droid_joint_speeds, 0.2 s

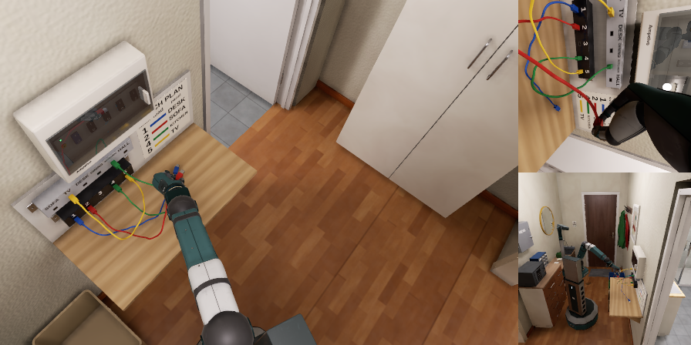R joints 95 17 101 7 -59, -16 -636 284, -56 -44 -71, 62 -79 0, 4, tips 16 33 124, 16 58 126, 6 45 63. Torso joints 614. Base. Camera 109 -67 1373, -30 -39 -87, -89 44 11

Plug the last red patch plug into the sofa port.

[-0.02, 0.00, 0.00, 0.00, 0.00, 1.00, 0.000, 0.000, 0.000, 0.000, 0.000, 0.000, 0.000, 0.000, 0.000, 0.000, 0.012, 0.000, 0.02]
